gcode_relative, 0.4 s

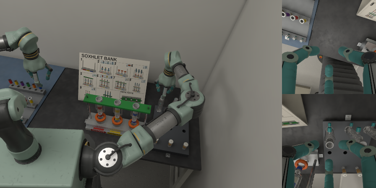R 531 -480 190, 0 1 -100, -65 -76 0, 46, tips 0 -31 147, 26 15 147, -26 15 147. L 497 157 269, 0 0 -100, 64 -77 0, 44, tips 0 30 147, 26 -15 147, -26 -15 147. Base. Camera -226 -254 1008, 67 -9 -74, -2 -99 10

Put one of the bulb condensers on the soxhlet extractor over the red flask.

T1 G91 G1 X-0.3 Y-0.6 Z-1.2 A0.0 B0.0 C0.0 S46.0
T2 G91 G1 X0.0 Y0.4 Z0.0 A0.0 B0.0 C0.0 S44.3
